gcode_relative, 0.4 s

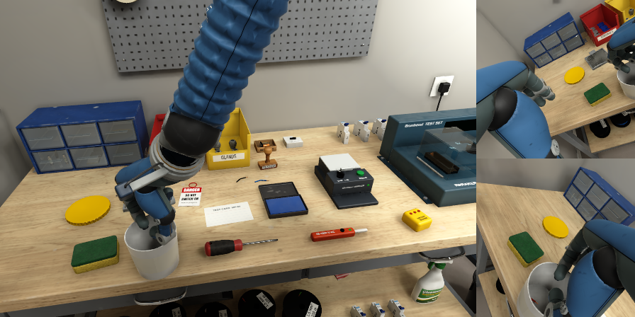R 698 -151 977, 0 4 -100, 99 -14 0, 6, tips 29 52 176, 32 98 179, 11 70 119, -18 64 106. L 733 146 1148, 0 0 -100, -82 57 0, 154, tips 26 17 196, 37 -167 198, 7 -168 200, -22 -169 194. Camera 263 99 1440, 52 -67 -53, -80 -60 -3

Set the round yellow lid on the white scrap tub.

T1 G91 G1 X2.9 Y-0.2 Z26.8 A0.0 B0.0 C0.0 S28.1
T1 M100 (thumb) -0.6 -16.4 4.5
T1 M100 (index) -3.7 17.7 6.1
T2 G91 G1 X0.4 Y-0.2 Z-0.2
